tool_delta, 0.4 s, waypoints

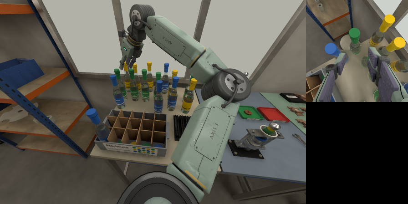R -148 223 547, -46 82 33, 59 0 80, 46. Base. Head 6 42. Camera 507, 0 67 74, 100 0 0

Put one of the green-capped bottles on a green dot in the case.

R516546510494501508500 B500500500 E500500
